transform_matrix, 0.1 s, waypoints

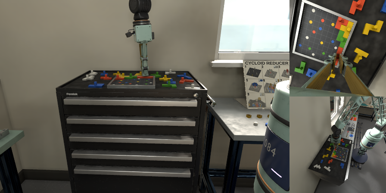R 504 -596 44, -7 -2 -100, 21 -98 0, 12. Base. Camera 454 425 232, 5 -95 -31, -100 -5 0
matrix: 0.975 0.214 -0.066 0.504 0.214 -0.977 -0.018 -0.596 -0.069 0.003 -0.998 0.044; gripper: 0.012
base: 0.000 0.000 0.000

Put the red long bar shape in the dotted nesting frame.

matrix: 0.976 0.210 -0.061 0.505 0.209 -0.978 -0.017 -0.596 -0.064 0.003 -0.998 0.044; gripper: 0.021
